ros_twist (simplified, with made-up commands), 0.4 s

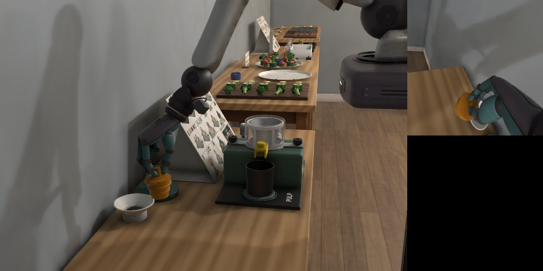R 580 188 167, 1 0 -100, 82 57 1, 7, tips 15 34 124, 24 56 125, 6 55 125, -10 42 56, -22 42 51. Base. Camera 198 1226 603, 23 -92 -30, -97 -24 -3

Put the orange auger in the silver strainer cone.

twist: {linear: {x: -0.109, y: -0.181, z: 0.096}, angular: {x: 0.00, y: 0.01, z: -0.32}}
gripper: {position: 0.000}
thumb: {thumb_x: 0.000, thumb_y: 0.000, thumb_z: 0.000}
index: {index_x: 0.000, index_y: 0.000, index_z: 0.000}
middle: {middle_x: 0.000, middle_y: 0.000, middle_z: 0.000}
ring: {ring_x: 0.000, ring_y: 0.000, ring_z: 0.000}
little: {little_x: 0.000, little_y: 0.000, little_z: 0.000}
cmd_vel: {linear: {x: 0.000, y: 0.000}, angular: {z: 0.000}}
